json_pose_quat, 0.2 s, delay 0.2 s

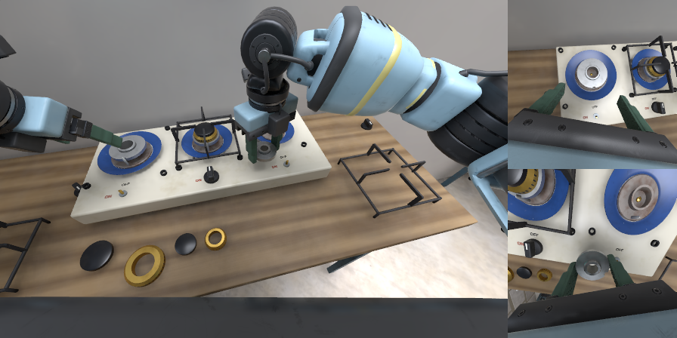R 491 -22 115, -2 0 -100, 60 -80 -1, 54. L 467 319 171, 50 -4 -87, -9 -100 -1, 96. Base. Head 0 52. Camera 201 0 420, 62 0 -79, 0 -100 0
{"right": {"position": [0.491, -0.022, 0.115], "rotation": [0.001, -0.949, -0.314, 0.008], "gripper": 0.054}, "left": {"position": [0.467, 0.319, 0.171], "rotation": [0.008, 0.965, -0.044, 0.258], "gripper": 0.096}, "base": [0.000, 0.000, 0.000], "head": [0.002, 0.908]}

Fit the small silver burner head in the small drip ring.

{"right": {"position": [0.523, -0.031, 0.123], "rotation": [0.001, -0.986, -0.168, 0.006], "gripper": 0.042}, "left": {"position": [0.467, 0.318, 0.171]}, "head": [0.005, 0.908]}
